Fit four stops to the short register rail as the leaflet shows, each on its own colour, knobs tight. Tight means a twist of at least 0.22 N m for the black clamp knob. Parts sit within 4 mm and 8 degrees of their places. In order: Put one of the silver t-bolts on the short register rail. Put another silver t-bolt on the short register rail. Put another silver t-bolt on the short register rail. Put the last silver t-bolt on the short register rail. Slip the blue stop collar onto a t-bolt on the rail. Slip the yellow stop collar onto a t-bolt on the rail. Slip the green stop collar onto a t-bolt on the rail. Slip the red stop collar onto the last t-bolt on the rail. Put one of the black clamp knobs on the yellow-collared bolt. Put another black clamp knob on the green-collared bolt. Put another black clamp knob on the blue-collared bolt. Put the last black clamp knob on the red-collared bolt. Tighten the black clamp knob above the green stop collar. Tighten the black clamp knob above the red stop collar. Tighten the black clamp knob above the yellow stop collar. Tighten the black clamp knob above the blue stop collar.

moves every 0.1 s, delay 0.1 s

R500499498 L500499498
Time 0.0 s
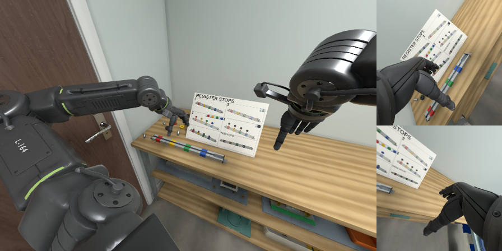C535 R564555313500600500571500570081t513490603i518589604m503590605r489590602l476588586e577499227 L493578354500600500429500430081t513510603i518411604m503411605r489410602l476412586e407538308

hold
Li501500500r500509501l500502501
Lm501500500r500536496l502520506
L500499499i502500500m502500500r502554473l505545497
Lr502544457l506552473
Lr502520462l503532461
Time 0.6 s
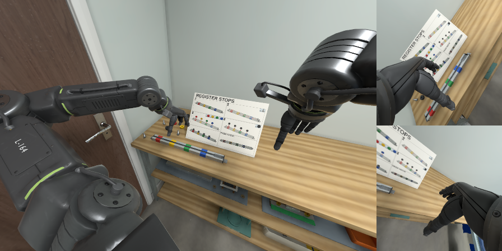C535 R564555313500600500571500570081t513490603i518589604m503590605r489590602l476588586e577499227 L493578354500600500429500430081t513510603i519411604m505411605r490457588l479446589e407538308

Ll502511471
Ll500500486
Lr500500496l501500495
Lr500499497l500499497 B502500503
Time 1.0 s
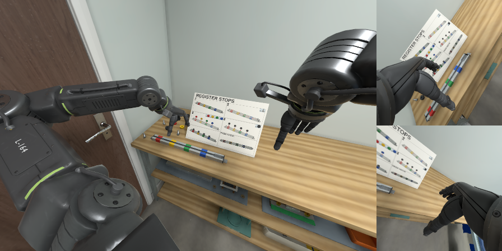C535 R564555313500600500571500570081t513490603i518589604m503590605r489590602l476588586e577499227 L493578354500600500429500430081t513511603i520411604m505411605r491467559l482468552e407538308

Lr500500498 B507499512
Lr500500499l500500499 B515498524
B523497536
R502501501 B530497547
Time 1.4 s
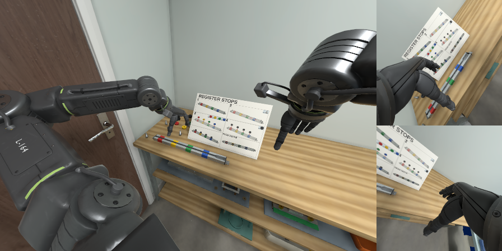C535 R565555313500600500571500570081t513490603i518589604m503590605r489590602l476588586e579499230 L493578354500600500429500430081t513511603i520411604m505411605r491466556l482467550e407538309

B535496557
B540496565
B544496571
B547496575
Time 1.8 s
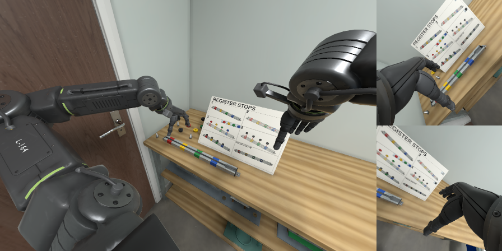C535 R564555314500600500571500570081t513490603i518589604m503590605r489590602l476588586e579499231 L493578354500600500429500430081t513511603i520411604m505411605r492466556l482467550e406538308

B548496577
B548496578
B547496577
B545496573
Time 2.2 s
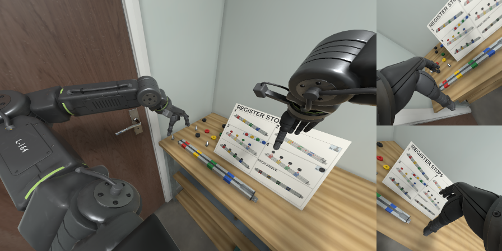C535 R564555313500600500571500570081t513490603i518589604m503590605r489590602l476588586e578499231 L492578354500600500429500430081t513511603i520411604m505411605r492466556l482467550e406538307

B542496567
B538496560
B532497551
B525497541
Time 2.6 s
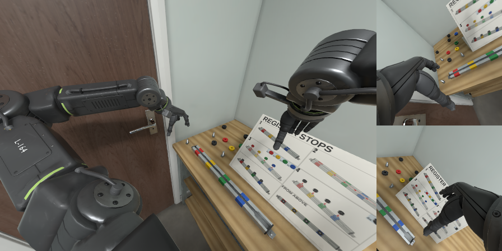C535 R564555313500600500571500570081t513490603i518589604m503590605r489590602l476588586e577499227 L492578354500600500429500430081t513511603i520411604m505411605r492466556l482467550e406538308

B518498530
B511499518
hold
hold
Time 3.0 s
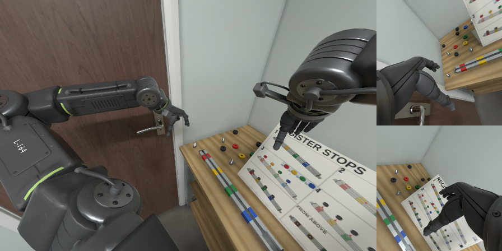C535 R564555313500600500571500570081t513490603i518589604m503590605r489590602l476588586e577499226 L492578353500600500429500430081t513511603i520411604m505411605r492466556l482467550e406537307

hold
hold
hold
hold
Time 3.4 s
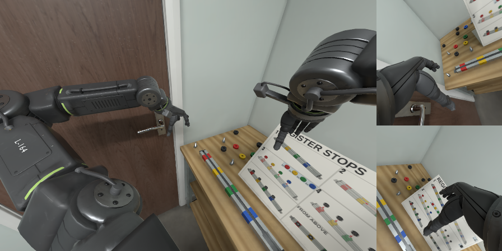C535 R564555313500600500571500570081t513490603i518589604m503590605r489590602l476588586e577499227 L493578354500600500429500430081t513511603i520411604m505411605r492466556l482467550e407538308

hold
hold
hold
L500500498
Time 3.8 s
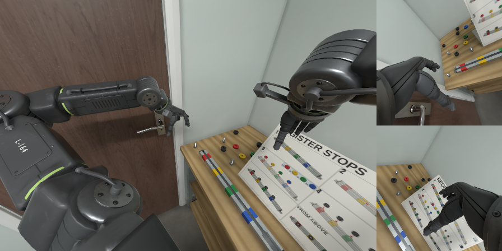C535 R564555313500600500571500570081t513490603i518589604m503590605r489590602l476588586e577499227 L493578354500600500429500430081t513511603i520411604m505411605r492466556l482467550e407538308

L501503499499502499500
L503507498497504498500e500511505
L507512498496507496500e500520509
L511518496494511495500e502529514
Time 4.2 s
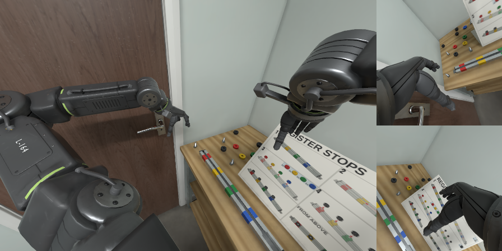C535 R564555313500600500571500570081t513490603i518589604m503590605r489590602l476588586e577499227 L493579354501600498427499431081t513511603i520411604m505411605r492466556l482467550e407539308

L518522495494515494500e503533517
L525525492494519493500e508535521
L533526489495523493500e514535526
L539526486496526493500e521531530
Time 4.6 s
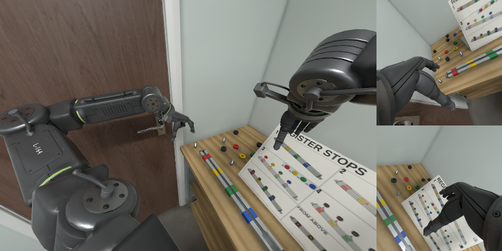C535 R564555313500600500571500570081t513490603i518589604m503590605r489590602l476588586e577499227 L500587352508599490416501446081t513511603i520411604m505411605r492466556l482467550e409552316

L543524483498529495500e526524532
L544522482501530496500
L542518482504530498500e533509531
Re499498502 L538515484506529499500e534499528
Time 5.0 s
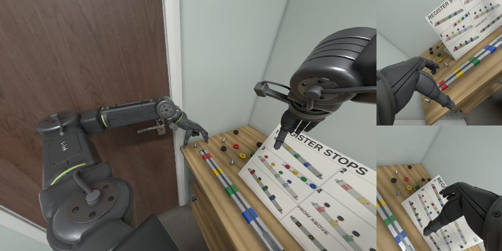C535 R564554313500600500571500570081t513490603i518589604m503590605r489590602l476588586e577499226 L512594347509598485404505473081t513511603i520411604m505411605r492466556l482467550e416557324

L531512487508527501500e532492523
Re499500501 L525510492510524502500e530483520
L518508496510521503500e527480516
L511505500509515503500e519480510
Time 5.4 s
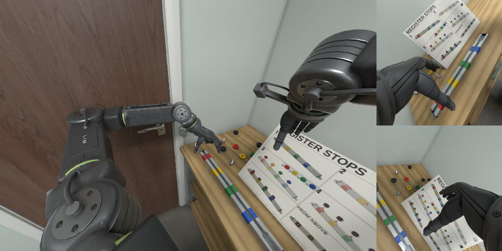C535 R564555313500600500571500570081t513490603i518589604m503590605r489590602l476588586e577499227 L524600343504600491400505508081t513511603i520411604m505411605r492466556l482467550e429555334

L506503501507511503500e515484507
L503501501506507502500e510488504
hold
hold
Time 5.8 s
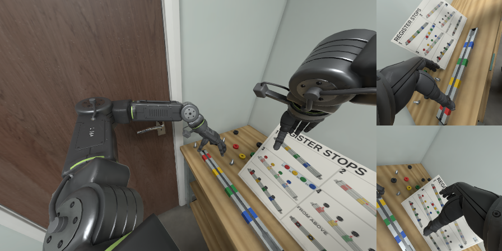C535 R564555313500600500571500570081t513490603i518589604m503590605r489590602l476588586e577499227 L526601344501600499402501521081t513511603i520411604m505411605r492466556l482467550e432551335

hold
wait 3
L500499498
L499499497
hold
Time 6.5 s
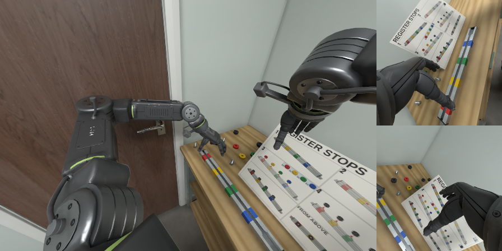C535 R564555313500600500571500570081t513490603i518589604m503590605r489590602l476588586e577499226 L526601344500600500402500522081t513511603i520411604m505411605r492466556l482467550e432550335

hold
L500499498
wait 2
R507500490 L503500500500501500500t500496501i500506501m500504500
R515501480 L506502501500502500500t500491501i500512501m500509500
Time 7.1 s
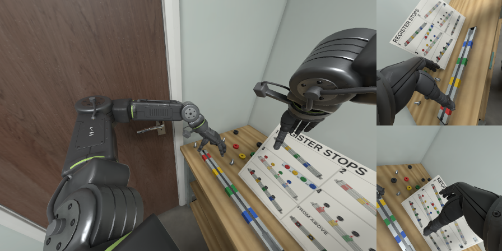C535 R564555313500600500571500570081t513490603i518589604m503590605r489590602l476588586e577499226 L526601344500600500402500522081t513511603i520411604m505411605r492466556l482467550e432550335

R529503464 L513504504500504500500t500489501i500514501m500512500
R541504450 L519507506500506500500t500487500i500512500m500512500e524497511
R548505441 L525509509500509500500t500488500i500511500m500512500
R551505437e534509435 L530512511501510500500t500488500i500511500m500512500
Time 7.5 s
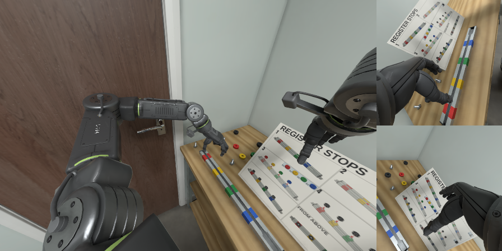C535 R574556301500600500571500570081t513490603i518589604m503590605r489590602l476588586e584498217 L531603346500600500404500527058t513497605i520428606m505424605r492466556l482467550e437549337

R551505436e532515432 L532513513501511500500t500487500i500511500m500512500
R551505435e529521430 L534514514501511500500t500488500i500511500m500512500
R551505435e526528429 L534514514500511500500t500490500i500506500m500508500
R551505435e524537430 L535514514500512500500t500497500i500504500m500505500
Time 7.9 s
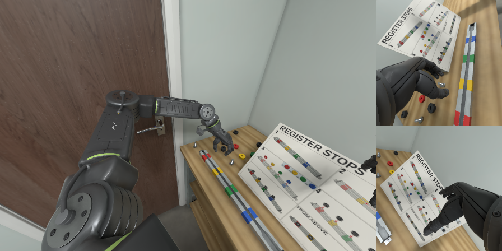C535 R594558278500600501571500570081t513490603i518589604m503590605r489590602l476588586e597505187 L543609352499600500409500540027t513481605i520442606m505440605r492466556l482467550e454549343

R551505435e524550432 L535514514500512499500t500497500m500503500
R552506436 L534514514501511499500t500496499i500504499m500503499r500500499
R551506437 L530516513501510499500t500498500i500501500m500502500
R548505440 L525519511501509500500
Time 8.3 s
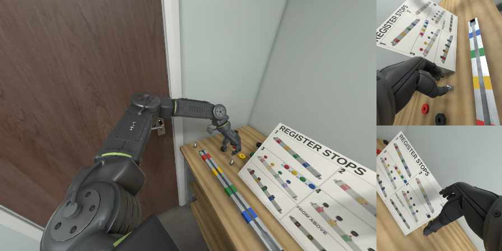C535 R611560257499600501571500570081t513490603i518589604m503590605r489590602l476588586e604523164 L554614357500600499415500552020t513477604i520445605m505444605r492466555l482467550e469553345

R538504451 L518521507501507500500
R528503464 L512522505
R516502479 L506519503501502499500
R507500490 L502515502
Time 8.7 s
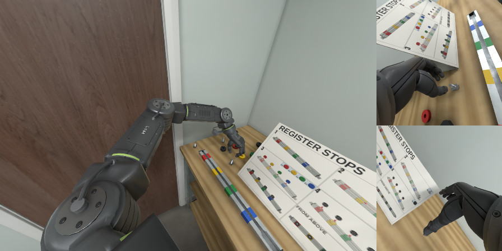C535 R622562243499600501571500570081t513490603i518589604m503590605r489590602l476588586e603537153 L560621359500600500418500558021t513478605i520444606m505444605r492466555l482467550e477558345

L500510501
L499506500500500500500
L499503499
hold
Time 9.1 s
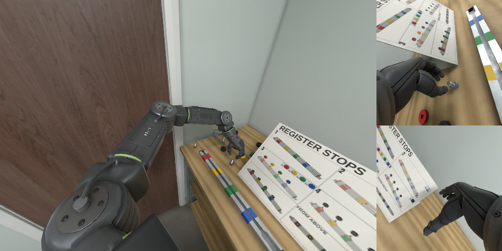C535 R622562242500600500571500570081t513490603i518589604m503590605r489590602l476588586e604538152 L560624359500600500419500558021t513478605i520444606m505444605r492466555l482467550e478560345

L500500499
hold
L499500500
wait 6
R498498499
L499499500
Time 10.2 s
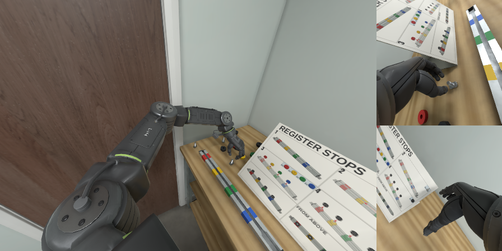C535 R622562242500600500571500570081t513490603i518589604m503590605r489590602l476588586e604538152 L560624359500600500419500558021t513478605i520444606m505444605r492466555l482467550e478560345

hold
hold
hold
L498507497
L498514495t500497500i500504500m500503500
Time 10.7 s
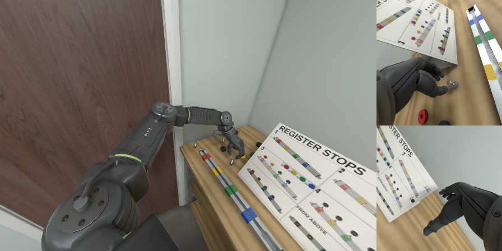C535 R622561242500600500571500570081t513490603i518589604m503590605r489590602l476588586e604537153 L560625359500600500419500558021t513478605i520444606m505444605r492466555l482467550e479560345

L498518495t500495500i500506500m500505500
L498516497t500495500i500506500m500505500e503505499
L499512498t500495500i500507500m500505500
L499507499t500495500i500506500m500505500
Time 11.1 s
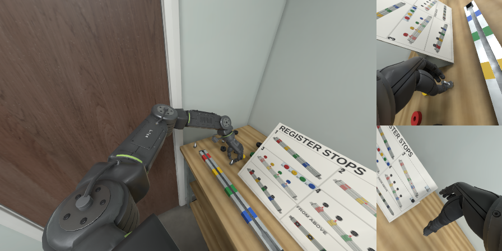C535 R622561242500600500571500570081t513490603i518589604m503590605r489590602l476588586e604537152 L560630358500600500419500558010t513473605i520451606m505450605r492466555l482467550e479562345

Lt500495500i500507500m500505500
Li500506499m500506500
Lt500500499i500502499m500506500
L499500500t501494498i499504498m500502498
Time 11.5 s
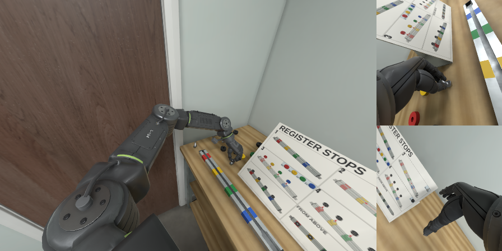C535 R622561242500600500571500570081t513490603i518589604m503590605r489590602l476588586e604537153 L560631358500600500419500558003t512470605i521456606m505455606r492466555l482467550e479562345

Lt501491497r500500498l501499498
Lt501492498
Lr500500497
Li499504499l500500498
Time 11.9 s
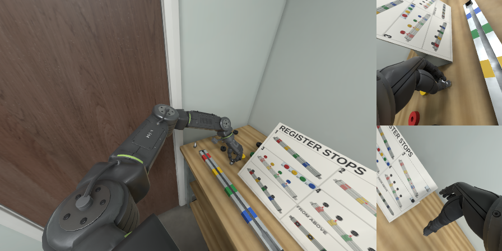C535 R622561242500600500571500570081t513490603i518589604m503590605r489590602l476588586e604537153 L560631358500600500419500558001t513469604i521456606m505454605r492466553l482467548e479563345

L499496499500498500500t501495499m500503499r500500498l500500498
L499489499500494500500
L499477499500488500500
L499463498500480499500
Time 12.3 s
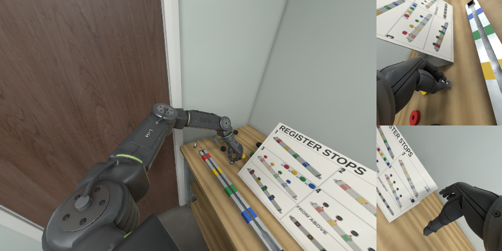C535 R622561242500600500571500570081t513490603i518589604m503590605r489590602l476588586e603537152 L560628358500600500415500553001t513469605i521456606m505454605r492467551l482467546e477560345

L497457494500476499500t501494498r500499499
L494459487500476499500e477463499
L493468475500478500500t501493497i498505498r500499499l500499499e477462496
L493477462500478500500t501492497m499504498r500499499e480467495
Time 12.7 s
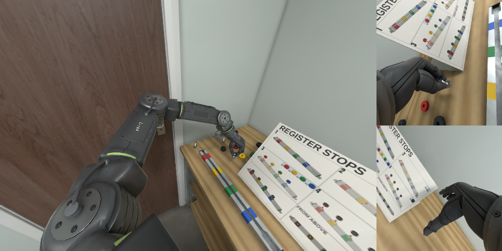C535 R622561242500600500571500570081t513490603i518589604m503590605r489590602l476588586e604537152 L559615355500600501404500528001t513469604i521456606m506454605r492466550l482466546e469549345

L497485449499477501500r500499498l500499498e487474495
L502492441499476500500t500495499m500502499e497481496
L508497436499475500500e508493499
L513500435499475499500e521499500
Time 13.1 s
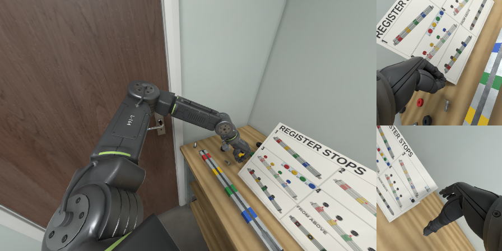C535 R622561242500600500571500570081t513490603i518589604m503590605r489590602l476588586e604537153 L559612337499600501400499501000t513465603i520458605m505457604r492465549l482465544e466541344

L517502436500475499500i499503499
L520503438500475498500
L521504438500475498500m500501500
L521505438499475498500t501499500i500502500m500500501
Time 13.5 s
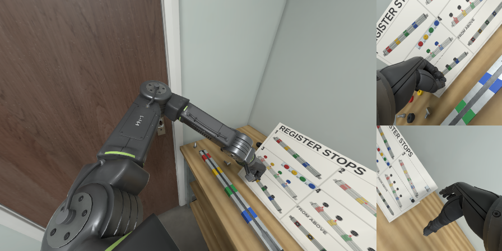C535 R622561242500600500571500570081t513490603i518589604m503590605r489590602l476588586e604537153 L565613316499600501404499473000t512465603i520458605m505457604r492465549l482465544e480543343

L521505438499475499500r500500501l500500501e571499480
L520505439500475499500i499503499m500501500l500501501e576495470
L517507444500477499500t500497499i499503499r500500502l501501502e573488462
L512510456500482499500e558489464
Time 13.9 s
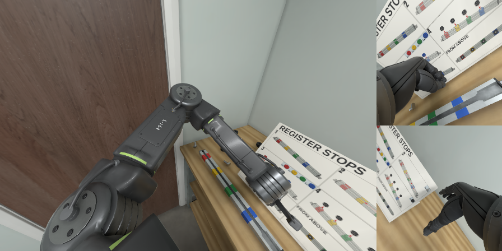C535 R622561242500600500571500570081t513490603i518589604m503590605r489590602l476588586e603537153 L572615295500600500415500447000t513466604i520459605m505457605r492465550l482466545e504542334

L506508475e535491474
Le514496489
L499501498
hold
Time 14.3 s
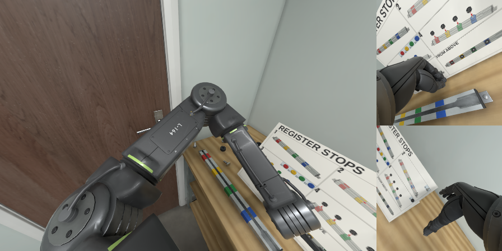C535 R622561243500600500571500570081t513490603i518589604m503590605r489590602l476588586e603537153 L573618289500600500420500439000t512465604i520459605m505457605r492465551l482466546e513540329

hold
hold
Lt501498500i500499500m500502499
Lt500508502i501489502m499506494r500501500
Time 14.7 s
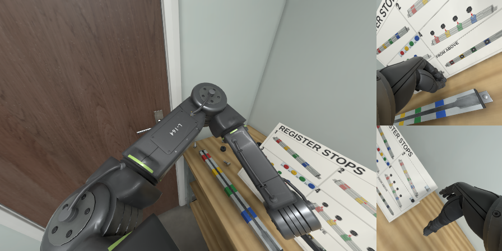C535 R622561243500600500571500570081t513490603i518589604m503590605r489590602l476588586e603537153 L574618289500600500420500439000t512465604i520459605m505457605r492465551l482466546e513540328

Lt500522503i499472503m499511480r500500501l500500501
Lt499537501i495459500m499509467r500501503
Lt501533499i493464496m501500466r500502503l500500501
Lt500525496r500501503l500500501
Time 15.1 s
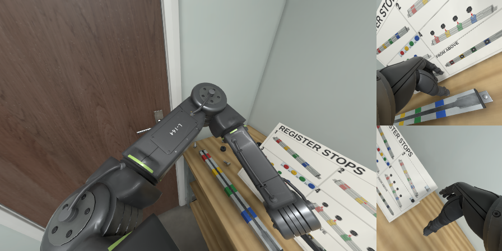C535 R622561243500600500571500570081t513490603i518589604m503590605r489590602l476588586e603537153 L574618289500600500420500440041t512497606i516420607m504467572r492466553l482466547e513540328

Lt500513497i496491497l500500501
Lt500507498l500500501
Lm500500499r500500501l500500501
Lt500495501i500502501l500501502
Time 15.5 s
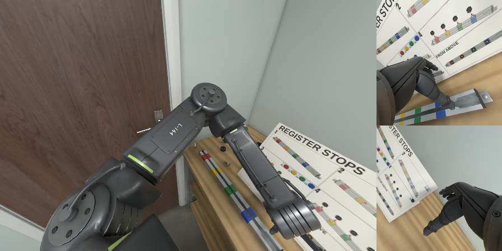C535 R622561243500600500571500570081t513490603i518589604m503590605r489590602l476588586e603537153 L574618289500600500420500440060t513510603i513412604m505463563r492466555l482466548e513540328

L497499505t500489501i500509501e498494499
L495499512t500485501i500511501e492492503
L490499525t500488500i500511500e481492510
L486498537t500489500i500512500
